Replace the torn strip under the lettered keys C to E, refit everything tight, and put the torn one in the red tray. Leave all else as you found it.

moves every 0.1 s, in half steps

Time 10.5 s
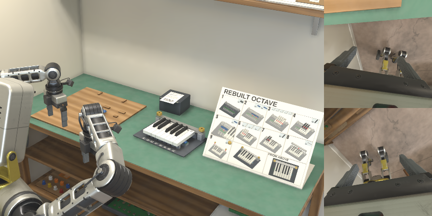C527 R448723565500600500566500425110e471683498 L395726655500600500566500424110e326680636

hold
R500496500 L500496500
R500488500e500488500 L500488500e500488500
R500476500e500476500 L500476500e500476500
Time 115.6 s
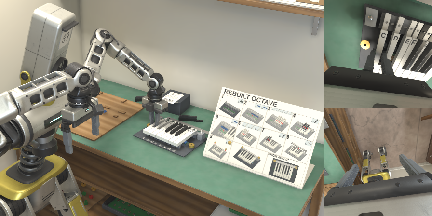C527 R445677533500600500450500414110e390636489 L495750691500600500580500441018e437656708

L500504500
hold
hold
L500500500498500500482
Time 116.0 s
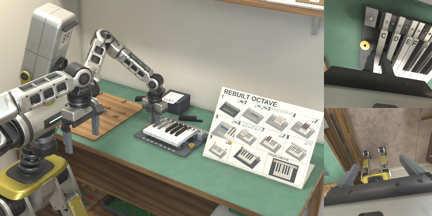C527 R445677533500600500450500414110e390636489 L495751691500600500580500440018e437656708

hold
L502500502500500500500
hold
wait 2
L500498500
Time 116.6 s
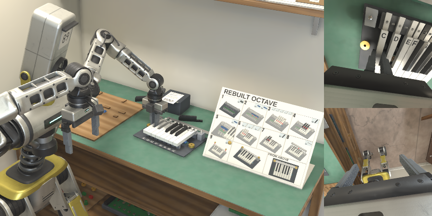C527 R445677533500600500450500414110e390636489 L495750692500600500580500441013e437656708

L500488500
L500474500
L500456498500502500500
L500444490500508500500
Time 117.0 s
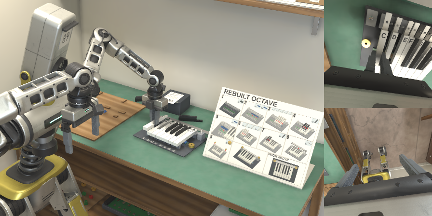C527 R445677533500600500450500414110e390636489 L495745691500600500580500440013e435655708

L502450468500528500500e486498499
L501464444500548500500e500508502
L502482422500568500500
L503496404500584500500
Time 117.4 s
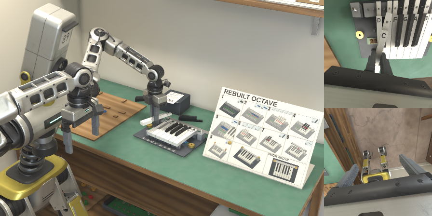C527 R445677533500600500450500414110e390636489 L495737683500600500562500421013e434655708

L501502396500590502500
L501502396500590502500
L501506402498586500500
L502514414498576500500
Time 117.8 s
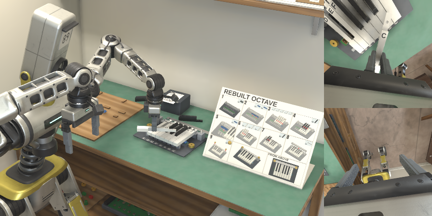C527 R445677533500600500450500414110e390636489 L496737658500600500490500401013e448663708

L501532440498552500500
L500552464498530500500
L499564484
L500566496500502500500
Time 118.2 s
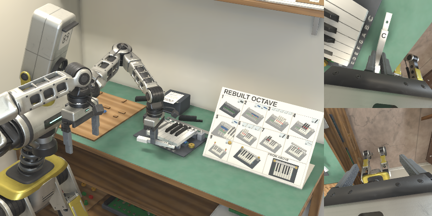C527 R445677533500600500450500414110e390636489 L496746648499600500463500407013e459671706

L500558500
L500544502
L500526502
L500512500
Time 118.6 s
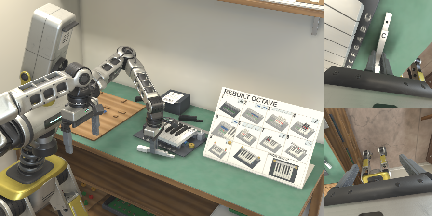C527 R445677533500600500450500414110e390636489 L496757648499600500463500407013e462674705

L500506500
hold
hold
L498500500500500500510
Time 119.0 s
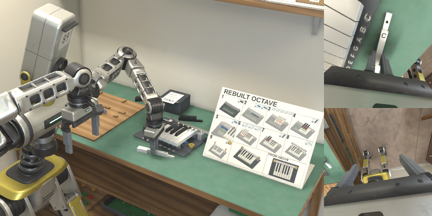C527 R445677533500600500450500414110e390636489 L496758648500600500464500407013e462674705

hold
L500498500
L500490500
L502480502
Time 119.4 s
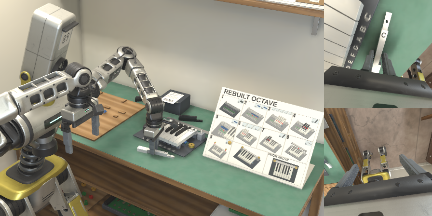C527 R445677533500600500450500414110e390636489 L496757648500600500464500407023e462674705

L502466508500494500500
L503456516500484500500
L504456534500466500500e464470508
L507464556500446500500e451464510
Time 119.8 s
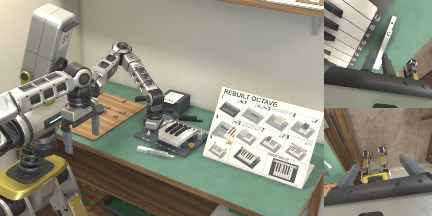C527 R445677533500600500450500414110e390636489 L496749653500600500477500403023e456668707

L508474574500430502500
L510480583500420502500
L512480585502418500500
L512480585502418500500
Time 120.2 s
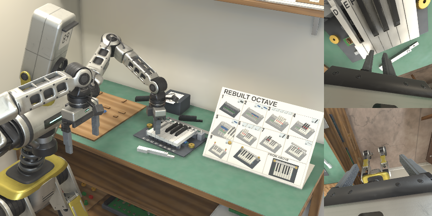C527 R445677533500600500450500414110e390636489 L499743670500600500534500406023e445660708

L510482583500422500500
L509484572500430500500
L507488554502448500500
L504492534502468500500
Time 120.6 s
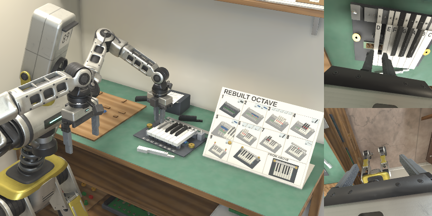C527 R445677533500600500450500414110e390636489 L501740685499600500576500435023e439655707

L501496516500486500500
L500500504500496500500
hold
hold
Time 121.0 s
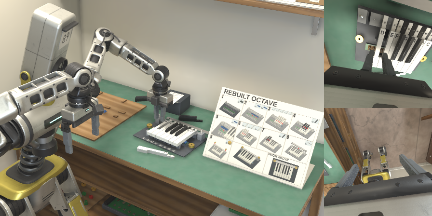C527 R445677533500600500450500414110e390636489 L501740687499600500580500441023e438655707

L500508500500500500495
L500520500
L500532500
L500540500
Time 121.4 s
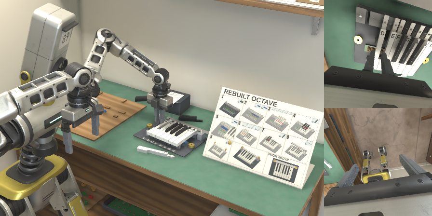C527 R445677533500600500450500414110e390636489 L501742687499600500580500441018e440656707

L500536500
L500526500
L500516500
L500510500
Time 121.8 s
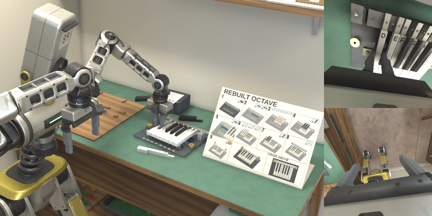C527 R445677533500600500450500414110e390636489 L501750687499600500580500441018e443657707

L500506500
hold
hold
hold
L500500500500500500482
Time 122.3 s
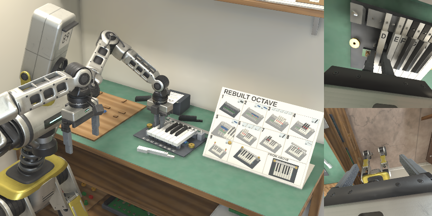C527 R445677533500600500450500414110e390636489 L501751688499600500580500441018e443658708

hold
hold
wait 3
L500494500
L500484500e492502502
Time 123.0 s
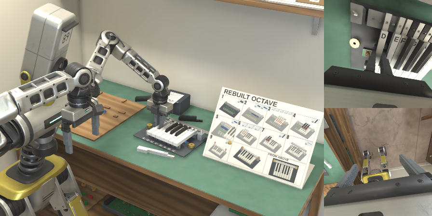C527 R445677533500600500450500414110e390636489 L501750688499600500580500441012e443657707

L500472502
L496458506
L485458517
L470470537
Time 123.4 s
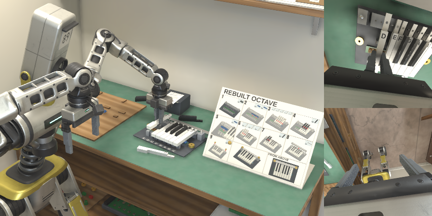C527 R445677533500600500450500414110e390636489 L499742689500600500580500441012e438655707

L453486560
L440502575
L434512585
L432514587502500500500
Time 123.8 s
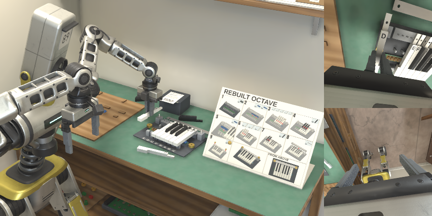C527 R445677533500600500450500414110e390636489 L489741702500600499580500441012e425651706

L438518579
L449528564
L466540542
L483550523e501524512
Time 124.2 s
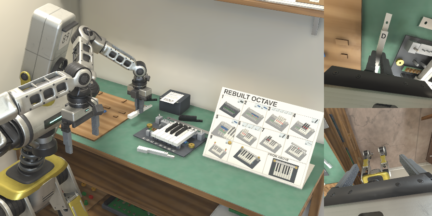C527 R445677533500600500450500414110e390636489 L476748719500600500580500440012e417653706

L494550510
L498542502
L500528500
L500516500
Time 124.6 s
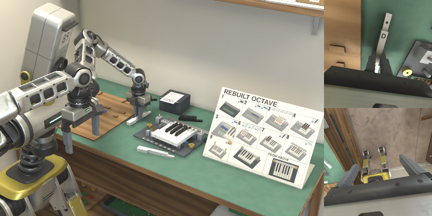C527 R445677533500600500450500414110e390636489 L475757720499600500580501441012e420657709

L500506500
hold
hold
L500500500500500500510
hold
